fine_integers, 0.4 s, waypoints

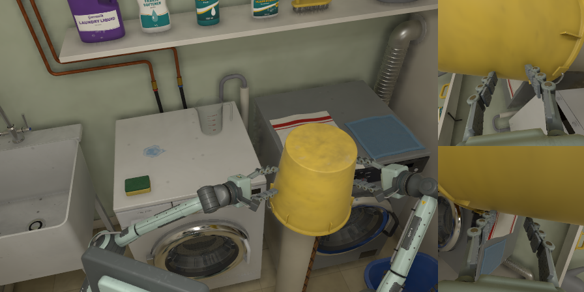R 461 -691 1058, 81 31 -50, 51 5 86, 61. L 494 -425 1053, 35 -88 -32, -46 14 -87, 61. Camera -186 -160 1887, 72 -11 -68, -20 -98 -5
46084,-69124,105840,14583,18460,11705,6071,49366,-42455,105266,9566,-23635,18229,6146

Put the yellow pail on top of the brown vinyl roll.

46442,-67928,103638,14403,18900,12038,6009,48895,-43831,103047,9472,-23158,18450,5907
